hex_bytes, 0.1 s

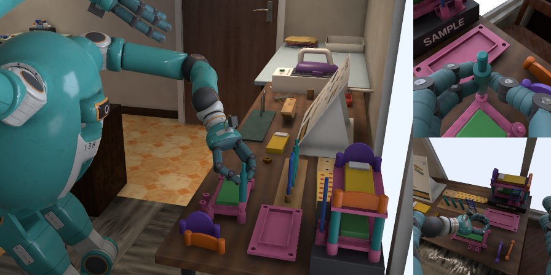R -93 115 898, 85 50 13, 11 8 -99, 126, tips 0 -75 146, 12 74 147, -12 74 147. L 80 482 941, 37 60 -71, -89 0 -46, 8, tips 0 14 144, 12 -13 146, -12 -11 146. Base. Camera 599, 0 37 93, 100 1 0

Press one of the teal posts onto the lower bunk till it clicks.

8008008008008008000008008008008008008008008008007F5804809800800800FFF8008278218007E081A8007E081A800800800
